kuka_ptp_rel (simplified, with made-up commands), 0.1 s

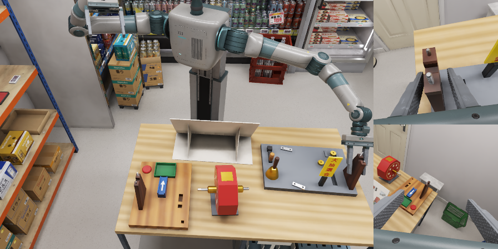R joints 91 52 -29 127 -86 90 23, 510 -196 611, 66 56 -51, 72 -66 20, 128. L joints 118 115 -123 69 -76 39 -33, 331 955 115, 65 26 -71, 38 -93 0, 48. Torso joints 801. Base. Camera 1337 666 1216, -60 -35 -72, -48 88 -3

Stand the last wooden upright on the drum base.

L: PTP_REL {A1 0.01, A2 0.01, A3 -0.05, A4 0.01, A5 0.01, A6 -0.04, A7 -0.01}
L: GRIP(10.6)
